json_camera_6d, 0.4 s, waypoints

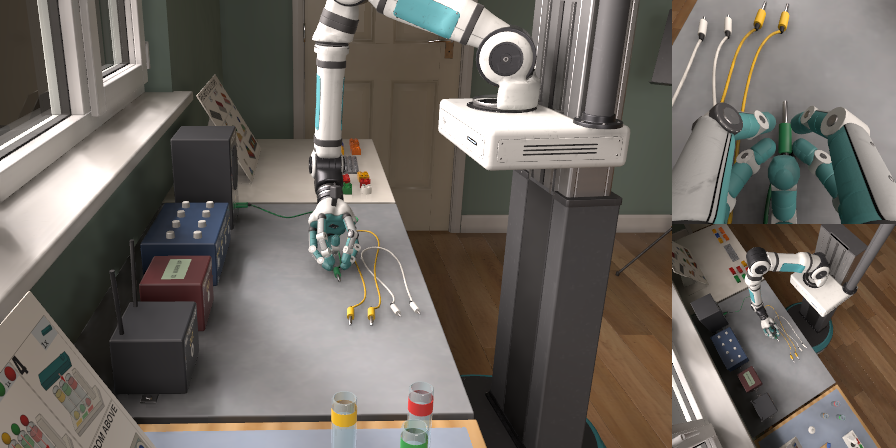R 2 83 1491, 9 87 -48, -65 42 63, 26, tips 0 -26 147, 23 -8 147, 9 14 146, 12 -17 93, -15 -5 146. Base. Camera 1357, 1 -94 -35
{"arm": {"position": [0.002, 0.083, 1.491], "rotation": [-0.750, -0.259, -0.608, -0.655, 0.419, 0.629], "gripper": 0.026, "thumb": [0.000, -0.026, 0.147], "index": [0.023, -0.008, 0.147], "middle": [0.009, 0.014, 0.146], "ring": [0.012, -0.017, 0.093], "little": [-0.015, -0.005, 0.146]}, "base": [0.000, 0.000, 0.000]}

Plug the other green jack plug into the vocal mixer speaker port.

{"arm": {"position": [0.002, 0.093, 1.494], "rotation": [-0.750, -0.261, -0.607, -0.655, 0.417, 0.630], "gripper": 0.027, "thumb": [0.000, -0.026, 0.147], "index": [0.023, -0.007, 0.147], "middle": [0.009, 0.014, 0.146], "ring": [0.012, -0.017, 0.093], "little": [-0.016, -0.005, 0.147]}, "base": [0.000, 0.000, 0.000]}
